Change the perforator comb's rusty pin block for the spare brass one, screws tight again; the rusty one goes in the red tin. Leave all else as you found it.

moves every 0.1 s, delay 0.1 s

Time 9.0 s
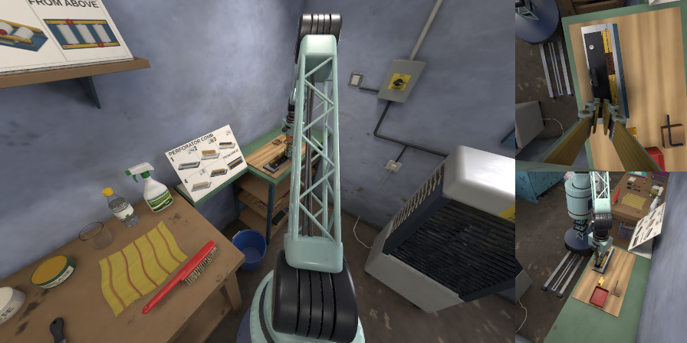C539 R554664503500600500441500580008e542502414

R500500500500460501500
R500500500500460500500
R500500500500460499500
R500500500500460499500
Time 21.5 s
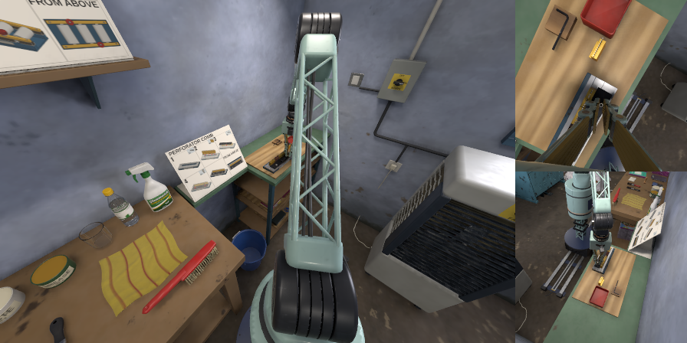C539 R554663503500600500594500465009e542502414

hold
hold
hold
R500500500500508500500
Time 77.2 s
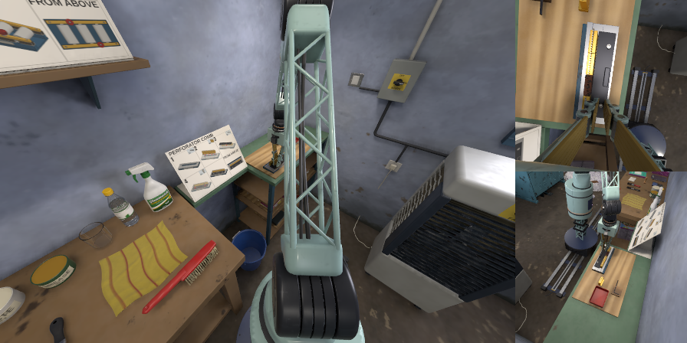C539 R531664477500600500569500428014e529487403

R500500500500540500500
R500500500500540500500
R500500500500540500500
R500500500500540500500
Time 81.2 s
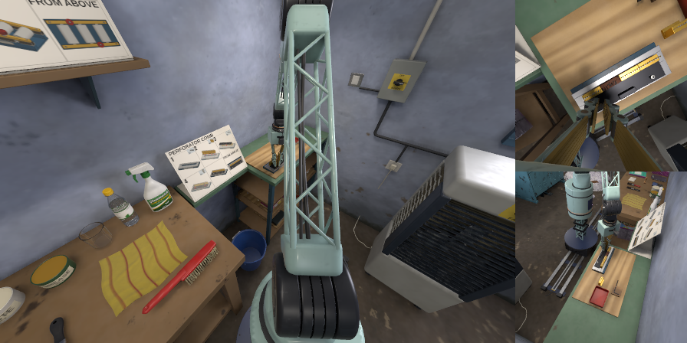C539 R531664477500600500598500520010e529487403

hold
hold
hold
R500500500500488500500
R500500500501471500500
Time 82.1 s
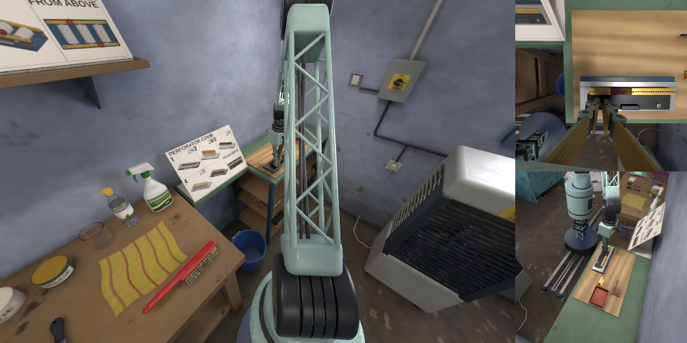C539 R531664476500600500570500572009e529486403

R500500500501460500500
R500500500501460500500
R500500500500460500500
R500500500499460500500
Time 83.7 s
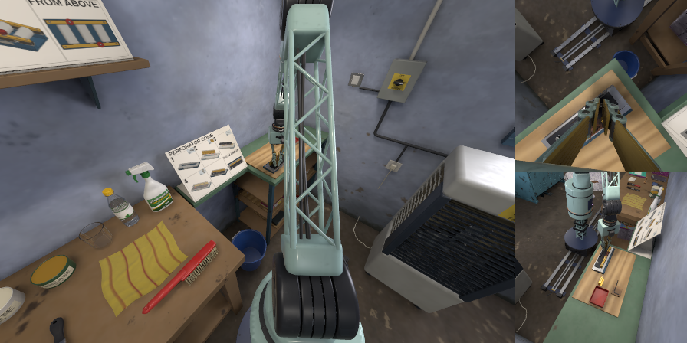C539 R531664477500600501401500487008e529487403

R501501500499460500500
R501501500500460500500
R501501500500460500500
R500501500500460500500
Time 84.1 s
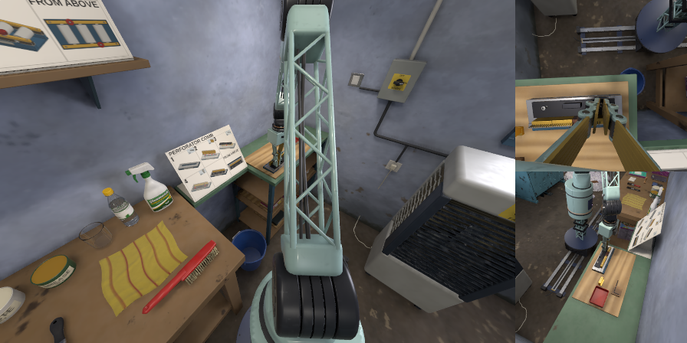C539 R531664477500600500427500432008e529487403

R500501500500460500500
R501501500500459500500
R501501500501459500500
R501501500501460500500
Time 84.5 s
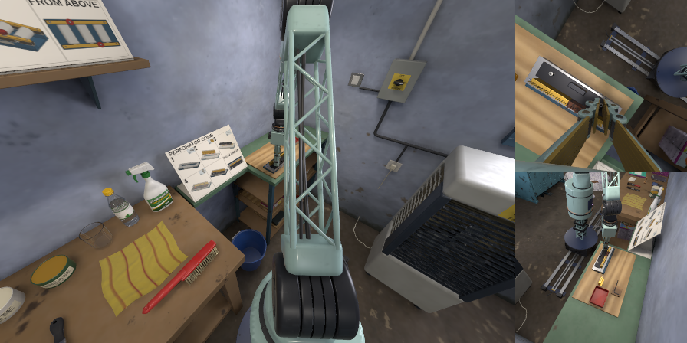C539 R531663477499600500480500402008e529487403

R501501500500460499500
R501501500499460499500
R501501500500460500500
R501501500501460500500
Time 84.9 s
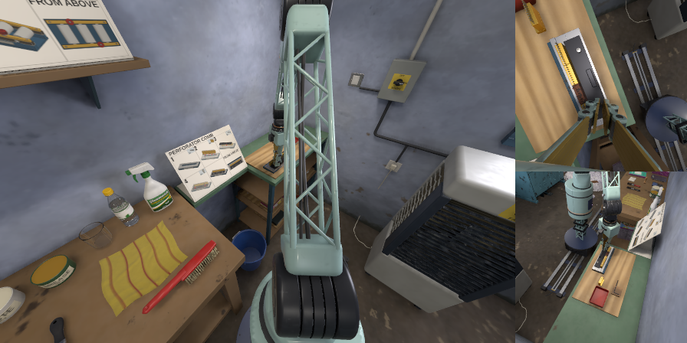C539 R531663477500600499540499409008e529487403

R501501500500460500500
R501501500500460499500
R501501500500460500500
R500501500501463500500
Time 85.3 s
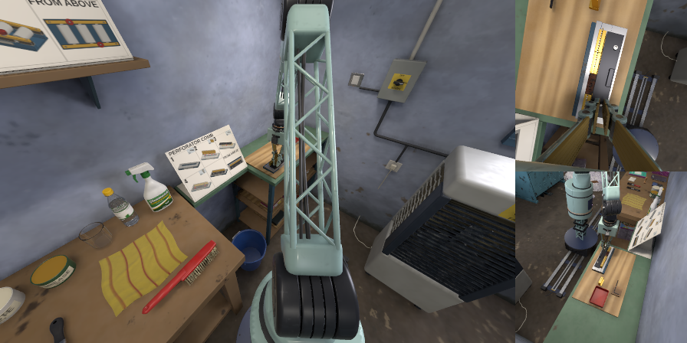C539 R531663477500600500586500449008e529487403

R501501500500477499500
R500501500500492499500
hold
hold
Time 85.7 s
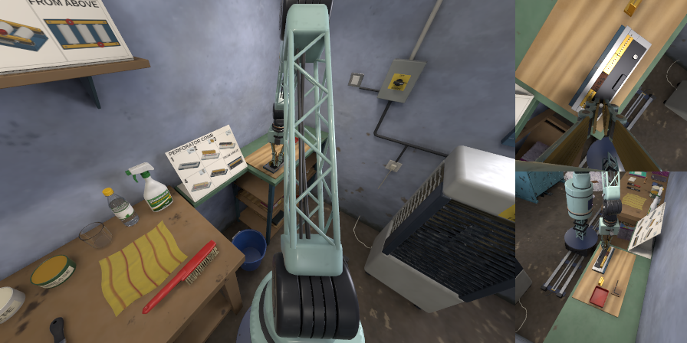C539 R531663477500600500597500475008e529487403

R501501500500500500510
R501501500500500500505
hold
hold
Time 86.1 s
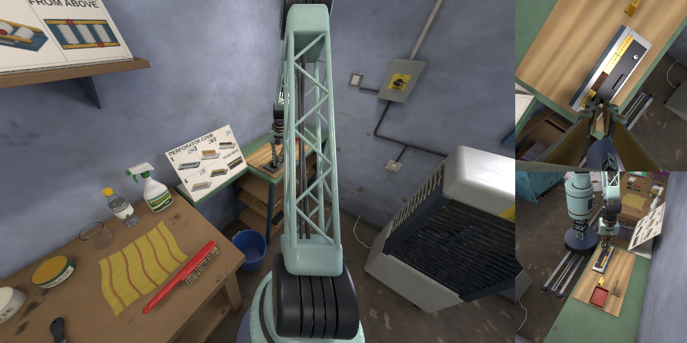C539 R531664477500600500597500476014e529487403

R500500500500504500500
R500500500500518500500
R500500501500533500500
R500500500500539500500
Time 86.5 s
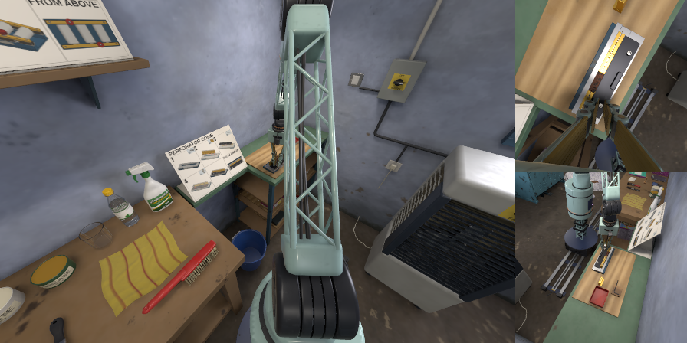C539 R531664477500600500591500458014e529487403

R500500500500540500500
R500500500500540500500
R499500500500541500500
R499500500500541500500
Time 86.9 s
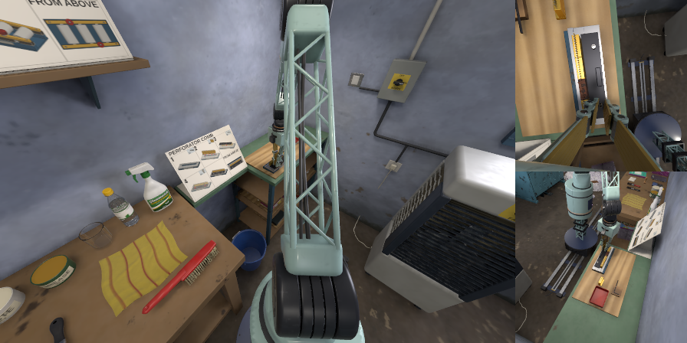C539 R531664477500600500550500413014e529487403

R500499500500540500500
R501500500500540500500
R500500500500540500500
R500500500500540500500
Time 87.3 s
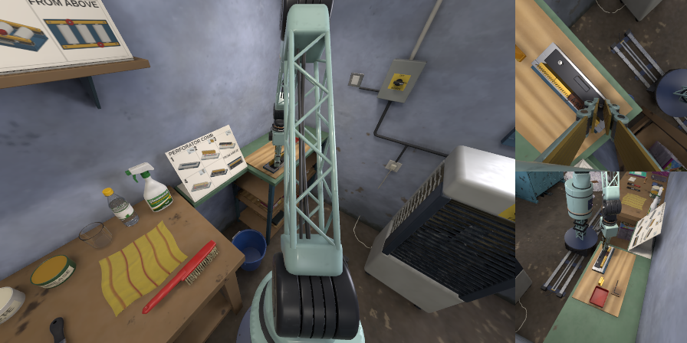C539 R531664477500600500490500401014e529487403

R500500500500540500500
R500500500500540500500
R500500500500540500500
R500500500500540500500
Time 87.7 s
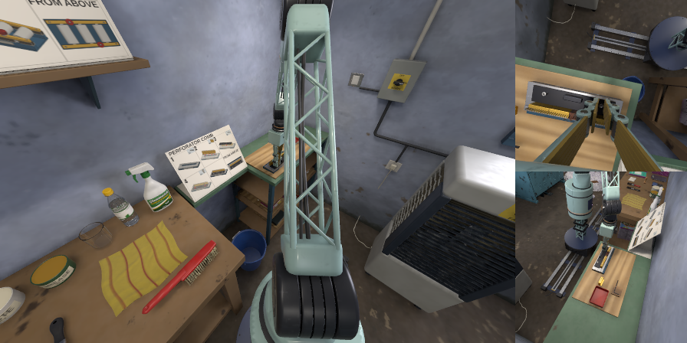C539 R531664477500600500434500425014e529487403

R500500500500540500500
R500500500500540500500
R500500500500540500500
R500500500500540500500
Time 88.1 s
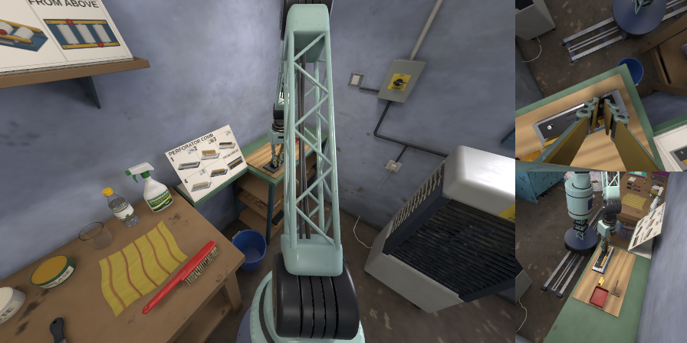C539 R531664477500600500403500477014e529487403

R500501500500540500500
R500500500500540500500
R500500500500540500500
R500500500500540500500
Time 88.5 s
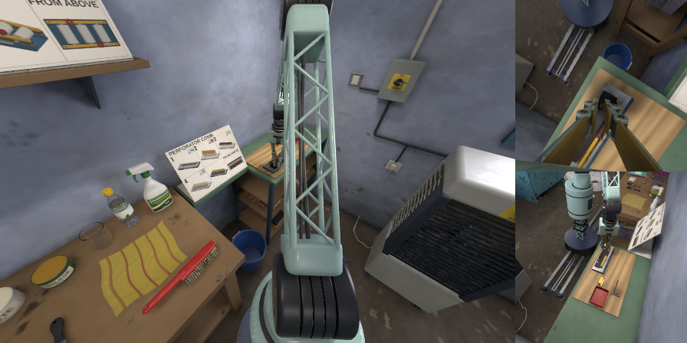C539 R531664477500600500407500537014e529487403

R500500500500540500500
R500500500500540500500
R500500500500540500500
R500500500500540500500
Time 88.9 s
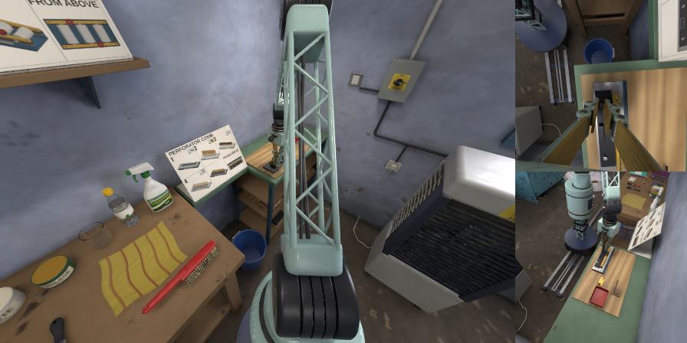C539 R531664477500600500446500584014e529487403

R500500500500540500500
R500500500500540500500
R500500500500540500500
R500500500500541500500
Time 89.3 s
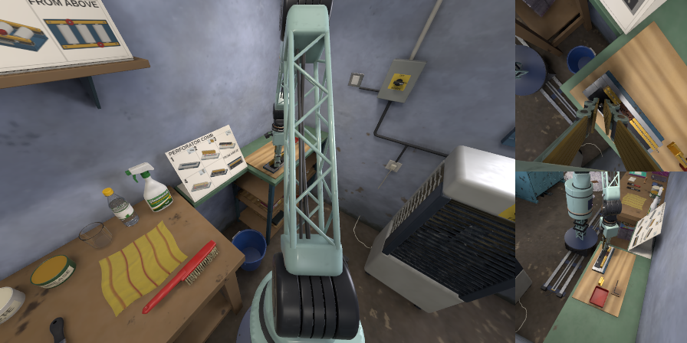C539 R531664477500600500505500600014e529487403

R500500500500540500500
R500500500500540500500
R500500500500540500500
R500500500501540500500
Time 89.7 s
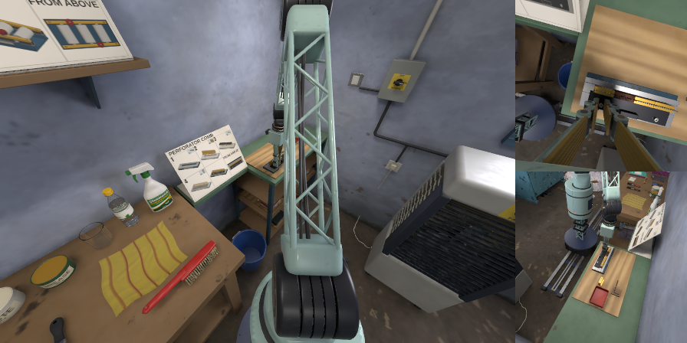C539 R531664477500600499562500578014e529487403

R500500500501540500500
R500500500500540500500
R500500500500534500500
R500500500500518500500
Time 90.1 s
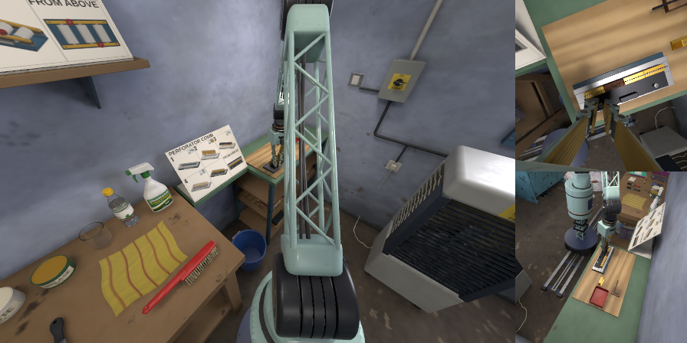C539 R531664477500600500596500529014e529487403

hold
hold
R500500500500499500486
hold
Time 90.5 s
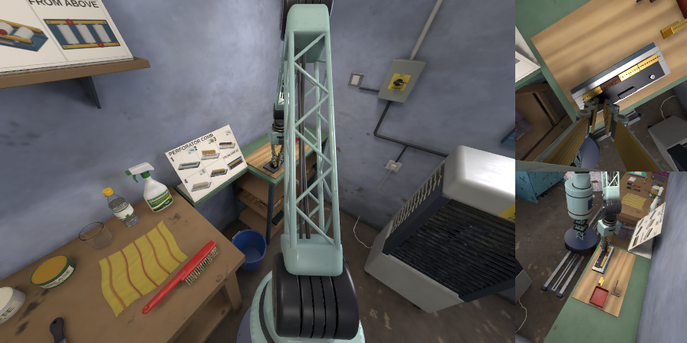C539 R531664477500600500598500520014e529487403

hold
R500500500
R500500500500499500500
R500500500500486500500
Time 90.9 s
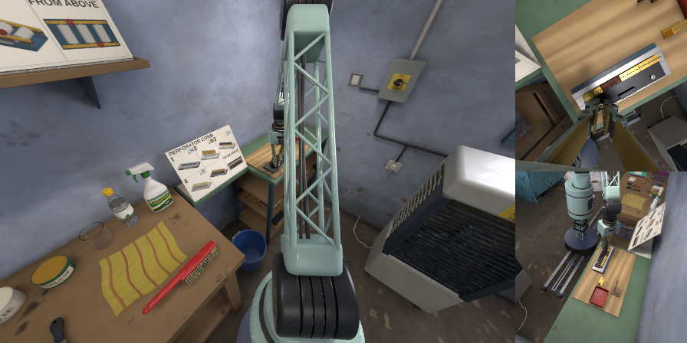C539 R531664477500600500598500520008e529487403

R500500500500470500500
R500500500500462500500
R500500500500460500500
R500500500500460500500
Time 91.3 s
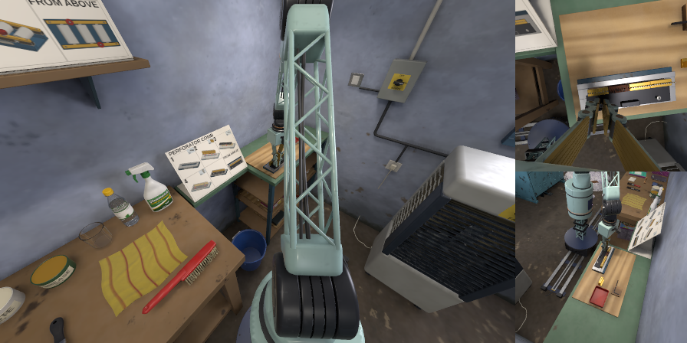C539 R531664477500600500579500561008e529487403

R500500500500460500500
R500500500500460500500
R500500500500460500500
R500500500500460500500
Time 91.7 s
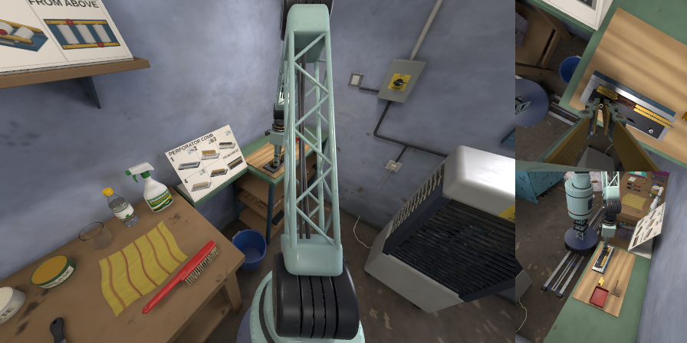C539 R531664477500600500529500596008e529487403

R500500500500460500500
R500500500500460500500
R500500500500459500500
R500500500500459500500
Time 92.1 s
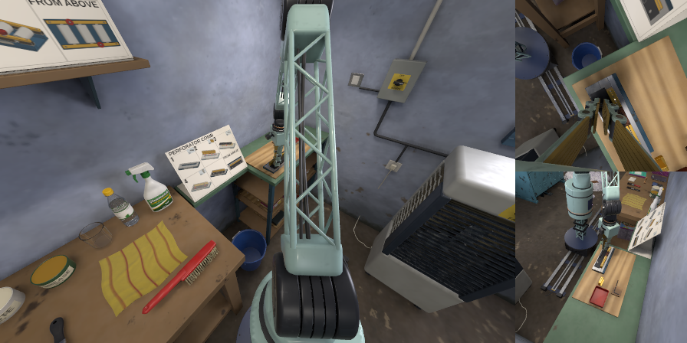C539 R531664477500600500468500595008e529487403

R500500500500460500500
R500500500500460500500
R500500500500460500500
R500500500500460500500
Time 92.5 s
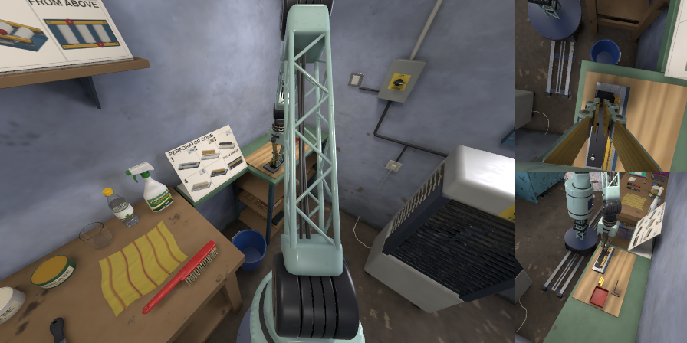C539 R531664477500600500419500558008e529487403

R500500500500460500500
R500500500500460500500
R500500500500460500500
R500500500500460500500
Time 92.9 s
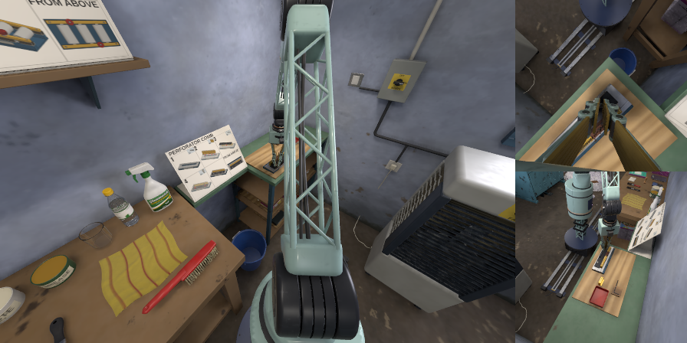C539 R531664477500600500400500501008e529487403

R500500500500460500500
R500500500500460500500
R500500500500460500500
R500500500501460500500
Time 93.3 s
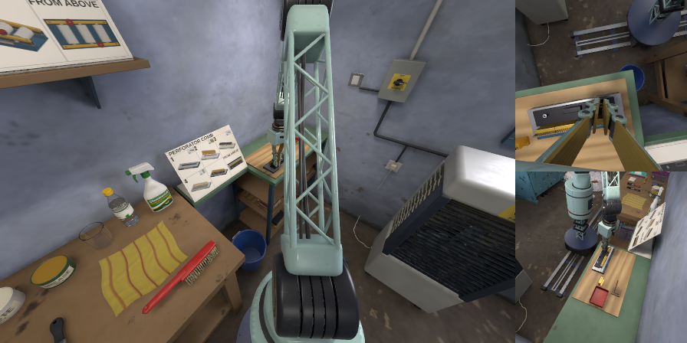C539 R531664477500600500418500443008e529487403

R500500500501460500500
R500500500500460500500
R500501500500460500500
R500501500500461500500
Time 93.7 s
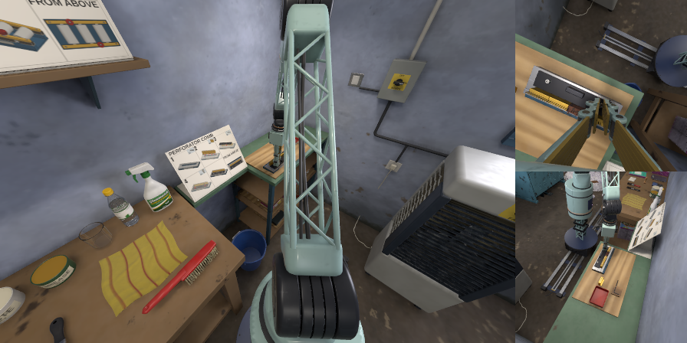C539 R531664477500600500466500406008e529487403

R500500500500473500500
hold
hold
hold
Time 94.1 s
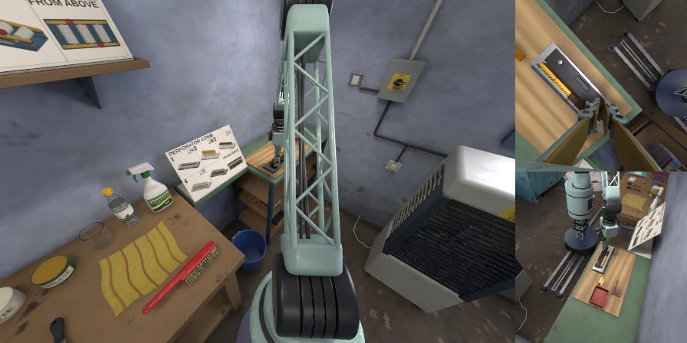C539 R531664477500600500497500400008e529487403

R500500500500500500510
R500500500500500500506
hold
hold
R501497501500499499505
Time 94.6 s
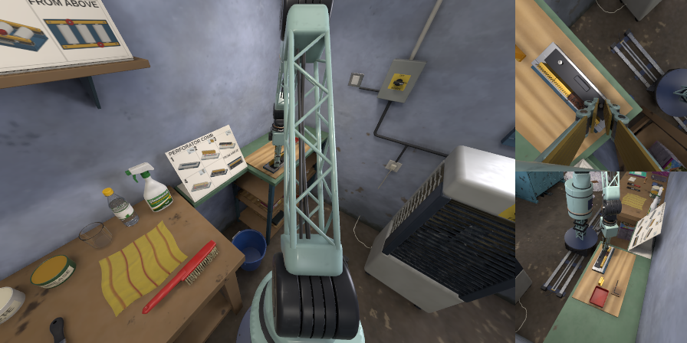C539 R531664477500600500497500400018e529487403

R502489502501496496500
R503484503502492493500
R504487505503487488500
R506492508504483485500
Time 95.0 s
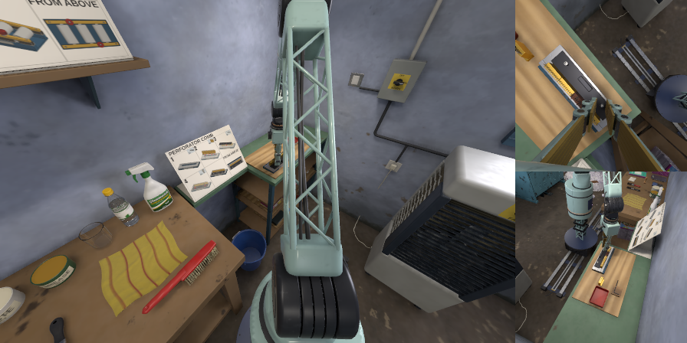C539 R532660477505600502503502400024e527484401

R506495509504482484500
R508496509505481484500
R507499510505481485500
R507498509505481486500
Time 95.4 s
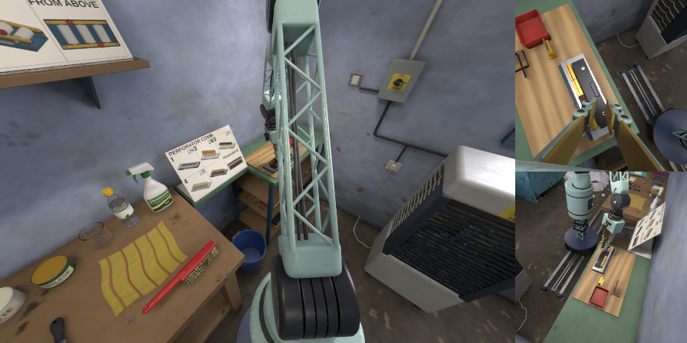C539 R535657481523597511531504405024e519482399

R508498509505481487500
R509498509505482489500
R509499509505482491500
R509499509504482492500
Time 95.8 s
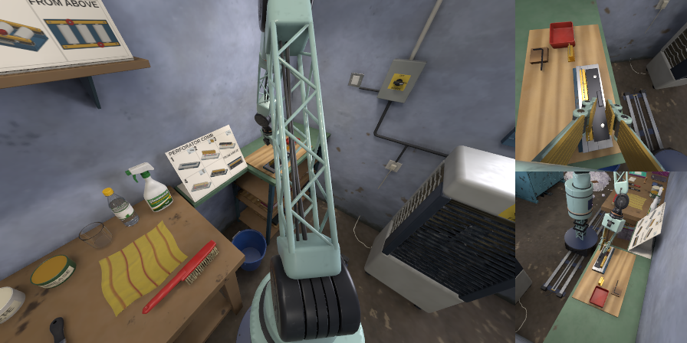C539 R539657485534590526556502417024e515482398

R508501508503485494500
R506506506503489496500
R504511504502493498500
R502514501
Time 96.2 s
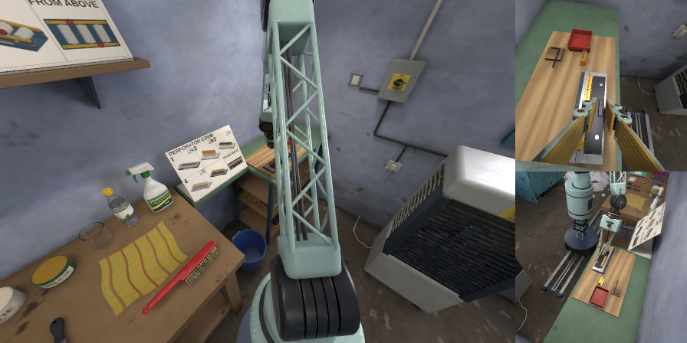C539 R542658488535586537573500432024e517482399

R501513500
hold
R500501500
R500500500500499500500
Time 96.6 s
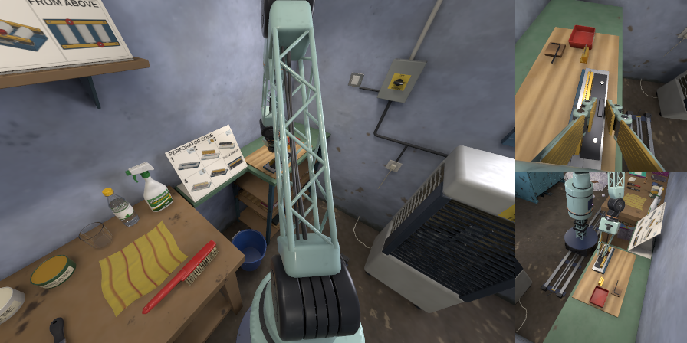C539 R542662488534585539575500434024e517485401

hold
hold
R500500501500500500477
hold
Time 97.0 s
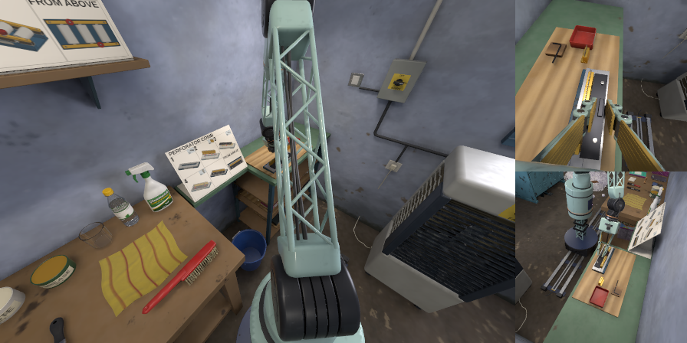C539 R542662488534585539576500435024e517485401

R500500500
hold
hold
hold
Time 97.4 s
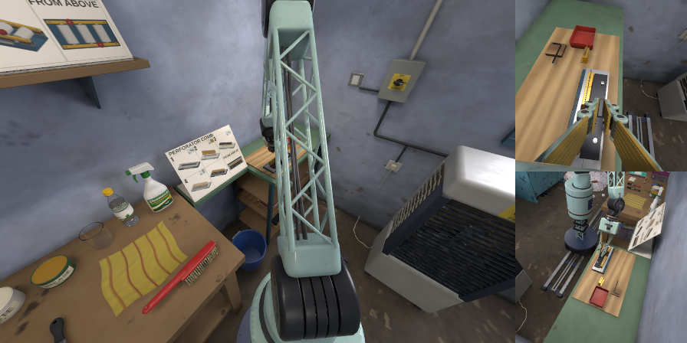C539 R542662488534585539576500435011e517485401

R500499500
R500495500
R500492500
R500489500
R500491500
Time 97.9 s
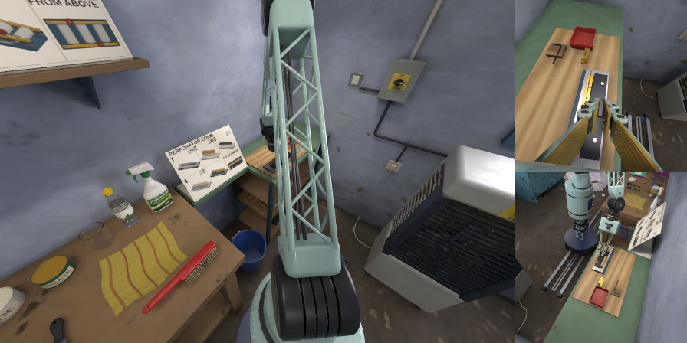C539 R542661488534586539576500435011e517484401

R500493499
hold
hold
hold
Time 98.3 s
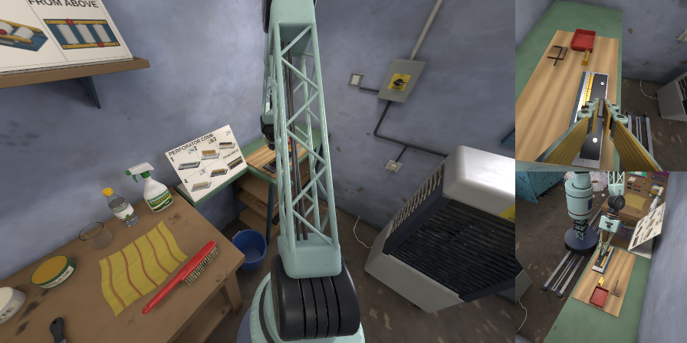C539 R542659488534586539576500435011e517482399

hold
R501489499
R502480498
R498475501
R491477508
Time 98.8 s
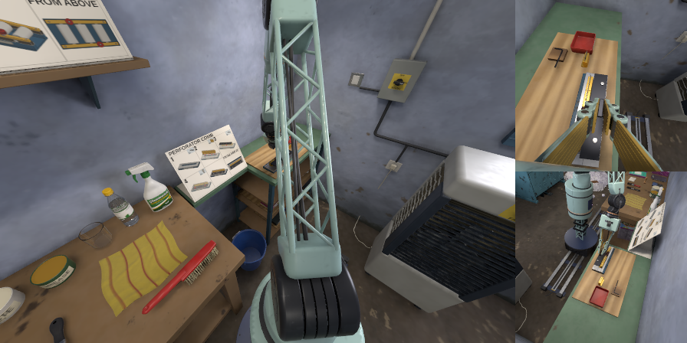C539 R543655488534585539576500435011e518480397

R482482515
R475487521
R469494527
R467500529
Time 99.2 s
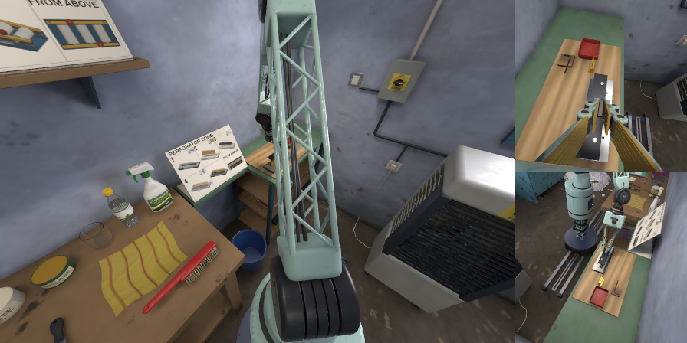C539 R536647494534586538575499434011e514478394

R471507526
R477514521
R486523513
R493529507
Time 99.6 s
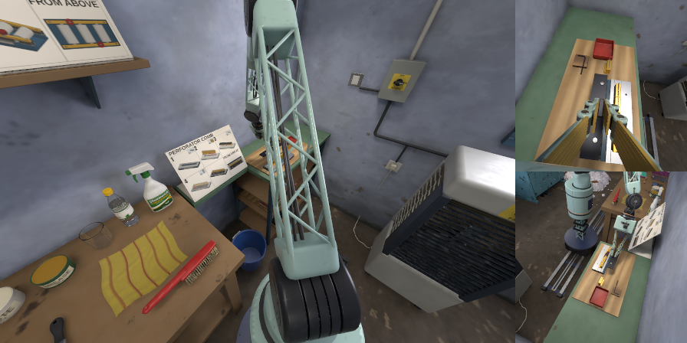C539 R524651504535586537575498434011e506486401

R498530502
R500528499
R501522498
R501516498
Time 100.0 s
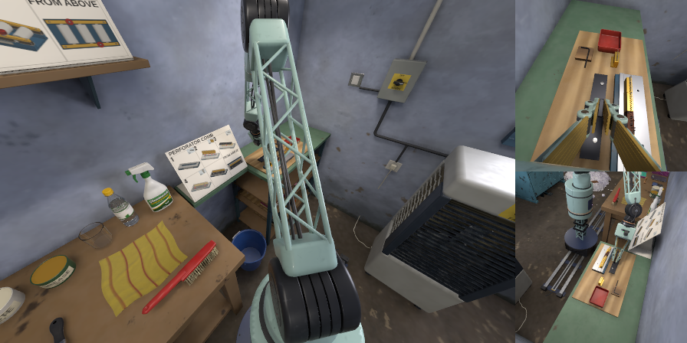C539 R522664507535585539576499435011e504494408

R500507499
hold
hold
R501502500500500500512
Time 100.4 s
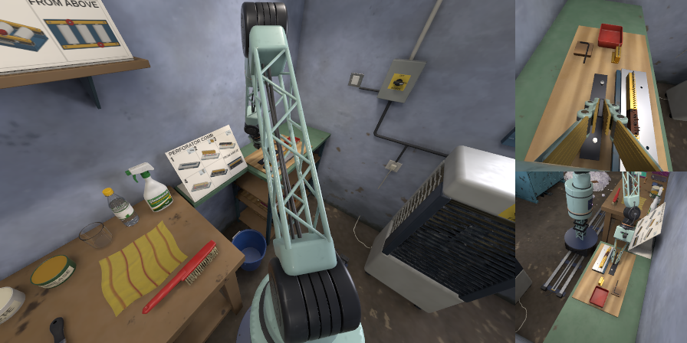C539 R522668506534585539576500435011e504497410

hold
hold
hold
R500501500
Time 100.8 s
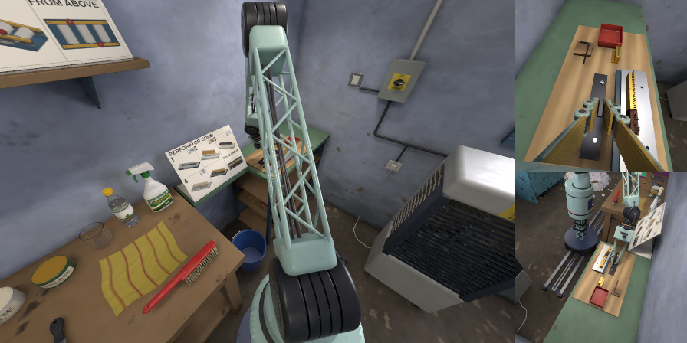C539 R522668506534585539576500435023e504497410

R500488500
R500470500500500500506
R503461495
R506466489
